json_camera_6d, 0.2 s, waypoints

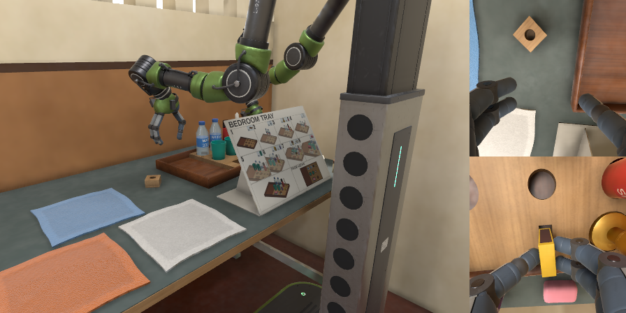R 85 -101 1491, -5 94 34, -77 -25 59, 11, tips 0 -15 145, 12 13 146, -12 13 146. L -227 -65 1059, 0 95 31, 70 -22 68, 66, tips 0 42 145, 12 -41 146, -12 -41 146. Base. Camera 448, 0 -95 -31
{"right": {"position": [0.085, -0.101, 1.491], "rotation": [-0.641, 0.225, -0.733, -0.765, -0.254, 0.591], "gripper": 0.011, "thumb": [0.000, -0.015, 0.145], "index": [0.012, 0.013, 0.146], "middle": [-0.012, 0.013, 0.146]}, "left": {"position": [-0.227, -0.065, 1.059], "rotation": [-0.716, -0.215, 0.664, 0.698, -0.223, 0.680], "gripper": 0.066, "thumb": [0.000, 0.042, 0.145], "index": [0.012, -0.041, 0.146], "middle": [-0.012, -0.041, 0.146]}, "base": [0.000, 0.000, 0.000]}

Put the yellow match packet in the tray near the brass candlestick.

{"right": {"position": [0.083, -0.101, 1.493], "rotation": [-0.653, 0.222, -0.724, -0.756, -0.257, 0.603], "gripper": 0.000, "thumb": [0.000, -0.009, 0.143], "index": [0.012, 0.009, 0.145], "middle": [-0.012, 0.008, 0.145]}, "left": {"position": [-0.227, -0.065, 1.059], "rotation": [-0.716, -0.215, 0.665, 0.698, -0.223, 0.680], "gripper": 0.067, "thumb": [0.000, 0.042, 0.146], "index": [0.012, -0.041, 0.146], "middle": [-0.012, -0.041, 0.146]}, "base": [0.000, 0.000, 0.000]}
